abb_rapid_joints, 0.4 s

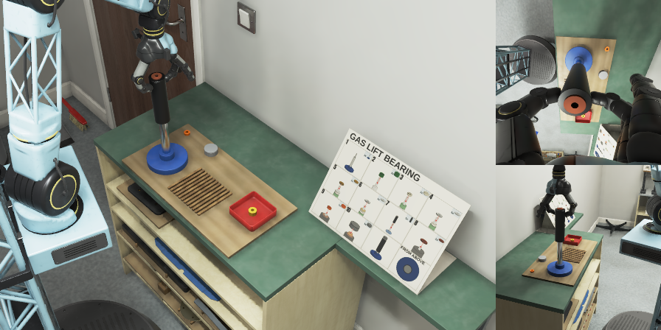R joints -34 10 2 118 0 54 20, 479 300 1134, -2 0 -100, 96 26 -2, 44, tips 0 -39 162, 30 99 175, 0 28 158, -30 99 175. Torso joints 528. Camera 26 -1191 2269, 33 64 -69, 89 -45 0
MoveAbsJ [-34.0,9.5,1.5,117.5,0.1,53.8,20.2], vmax, fine, tool0;
g_MoveTo 43.7;
Set_thumb [0.0,-39.0,161.5];
Set_index [30.3,99.2,175.0];
Set_middle [0.0,28.0,158.1];
Set_ring [-30.3,99.3,174.9];
Set_torso [528.3];

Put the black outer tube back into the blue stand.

MoveAbsJ [-33.5,14.5,1.8,121.5,0.3,44.7,19.8], vmax, fine, tool0;
g_MoveTo 29.1;
Set_thumb [0.0,-29.8,158.6];
Set_index [30.3,99.0,175.1];
Set_middle [0.0,15.9,153.2];
Set_ring [-30.3,99.1,175.0];
